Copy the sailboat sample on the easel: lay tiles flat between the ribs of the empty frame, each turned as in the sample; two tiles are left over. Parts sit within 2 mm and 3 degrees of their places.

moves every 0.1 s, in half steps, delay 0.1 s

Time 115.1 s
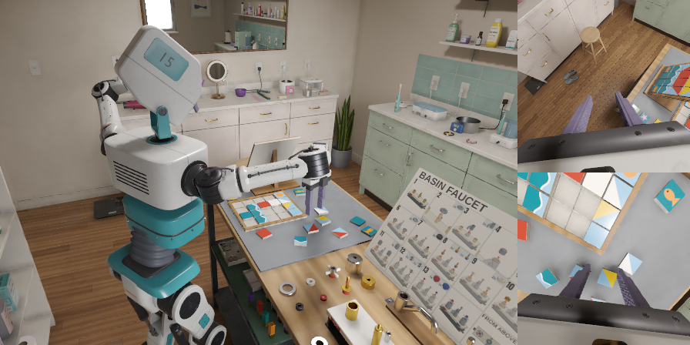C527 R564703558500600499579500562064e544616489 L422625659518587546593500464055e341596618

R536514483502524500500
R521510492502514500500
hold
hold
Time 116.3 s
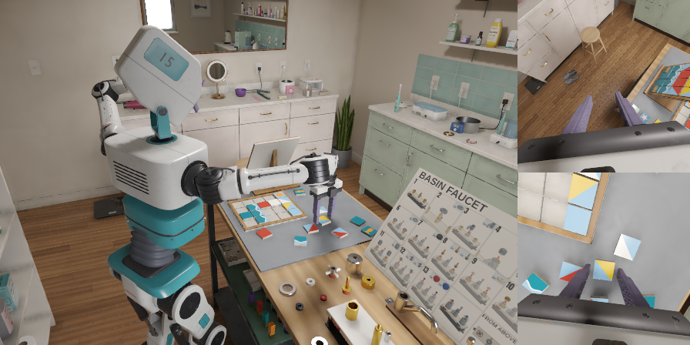C527 R570710556500600500586500552064e544620489 L422625659518587546593500464055e341596618

R500500502500500500475
hold
hold
hold
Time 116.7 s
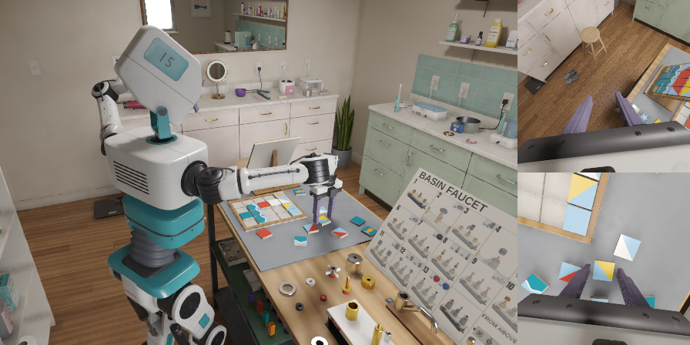C527 R570710556500600500586500552047e544620489 L422625659518587546593500464055e341596618

hold
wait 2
R498500498500500500490
hold
R500500500
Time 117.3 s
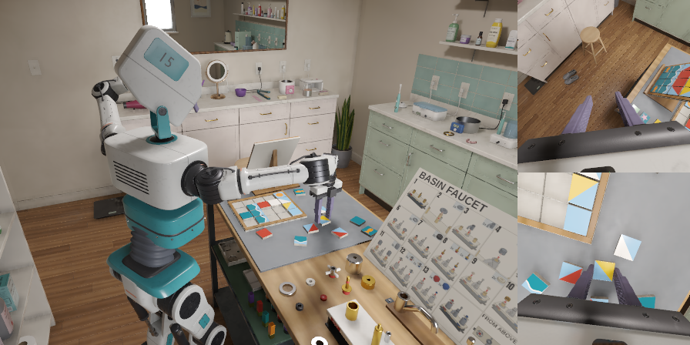C527 R569710556500600500586500552046e544620489 L422625659518587546593500464055e341596618

hold
R500496502
R496482502500496500500
R490466503500488500500
R476460504500474500500
